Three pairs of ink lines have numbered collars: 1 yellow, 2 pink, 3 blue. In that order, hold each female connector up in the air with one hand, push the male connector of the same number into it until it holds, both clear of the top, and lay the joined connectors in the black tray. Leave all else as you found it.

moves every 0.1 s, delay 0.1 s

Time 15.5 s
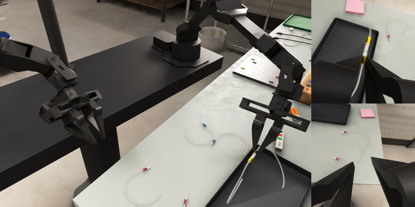C539 R468604344548570447450473418028 L562617343470580448425514565005

R490492473527525493500 L508541488500498502500
R495490481520518494500 L501532491500499502500
R499489490513510495500 L501520492
L501510493498500500500
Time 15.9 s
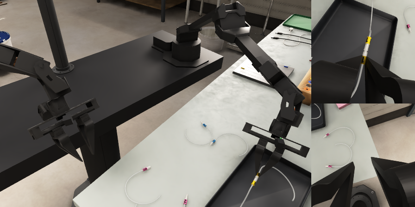C539 R464606336539580454431492428028 L563631341469581450424510564005

L501505495499500500500
L500503497500500500500
L500502499500500501500
L500501500500500501500
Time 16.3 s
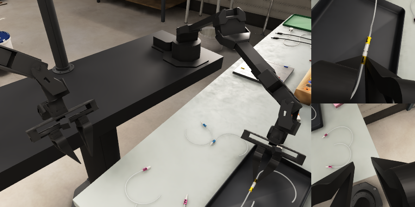C539 R463606336538582457430495429028 L563637342468582452424508564005

L500499500500500500500
hold
L501489497498500500500
L501480494496500499500
L501479494
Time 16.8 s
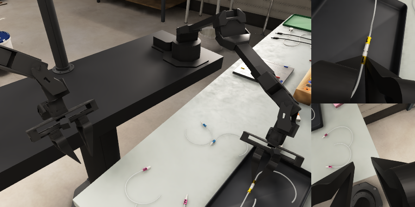C539 R463606336538582457430495429028 L563639342468582453424507564005

L501478493
hold
hold
L501478493496500499514
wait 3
